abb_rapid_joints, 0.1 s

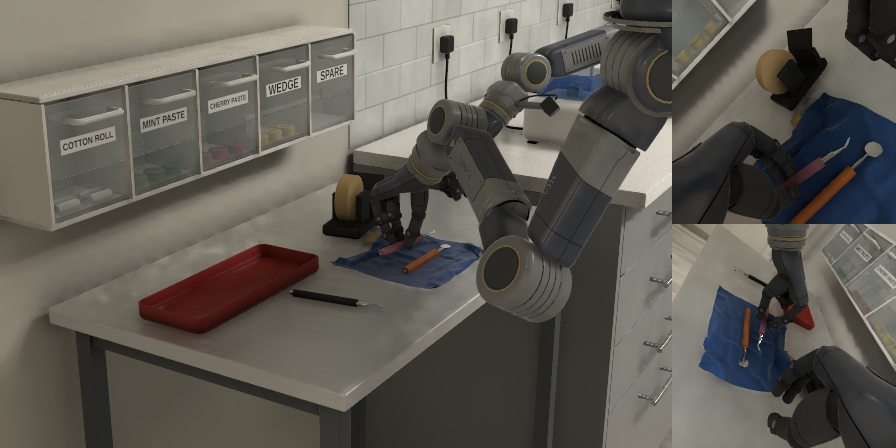R joints 61 83 -107 110 84 -33 -14, 445 -122 939, 11 7 -99, 50 86 12, 17, tips 15 31 124, 24 62 125, 6 63 125, -10 40 66, -21 39 60. L joints 35 32 -71 107 16 -81 27, 474 62 904, 1 0 -100, -95 30 -1, 8, tips 15 -35 125, 24 -58 125, 7 -57 126, -10 -42 56, -22 -41 51. Torso joints 608. Base. Camera -152 1496 1443, 44 -84 -31, -89 -46 -1
T_ROB_R: MoveAbsJ [61.2,82.9,-106.8,109.6,83.6,-33.2,-13.9], vmax, fine, tool0;
T_ROB_R: g_MoveTo 16.6;
T_ROB_R: Set_thumb [15.0,31.0,124.5];
T_ROB_R: Set_index [23.7,62.4,125.2];
T_ROB_R: Set_middle [6.5,62.8,125.1];
T_ROB_R: Set_ring [-9.6,40.5,65.7];
T_ROB_R: Set_little [-21.4,39.0,59.6];
T_ROB_L: MoveAbsJ [35.4,32.5,-70.6,106.9,16.0,-81.3,27.3], vmax, fine, tool0;
T_ROB_L: g_MoveTo 7.7;
T_ROB_L: Set_thumb [15.0,-34.9,125.0];
T_ROB_L: Set_index [23.8,-57.9,125.5];
T_ROB_L: Set_middle [6.8,-57.2,125.7];
T_ROB_L: Set_ring [-9.9,-42.2,56.2];
T_ROB_L: Set_little [-21.7,-41.5,50.8];
Set_torso [607.7];
Set_base [0.0,0.0,0.0];

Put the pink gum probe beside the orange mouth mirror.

T_ROB_R: g_MoveTo 16.5;
T_ROB_R: Set_thumb [15.2,30.3,124.3];
T_ROB_R: Set_index [23.7,62.2,125.1];
T_ROB_R: Set_middle [6.5,63.7,124.8];
T_ROB_R: Set_ring [-9.6,40.4,65.8];
T_ROB_R: Set_little [-21.2,39.1,59.7];
T_ROB_L: MoveAbsJ [28.2,31.9,-68.9,105.7,7.4,-86.2,39.9], vmax, fine, tool0;
T_ROB_L: g_MoveTo 0.0;
T_ROB_L: Set_thumb [16.0,-51.2,119.9];
T_ROB_L: Set_index [22.5,-50.9,123.2];
T_ROB_L: Set_middle [5.6,-49.3,122.5];
T_ROB_L: Set_ring [-10.0,-42.4,56.2];
T_ROB_L: Set_little [-21.0,-40.6,51.2];
Set_base [-0.1,0.2,0.0];
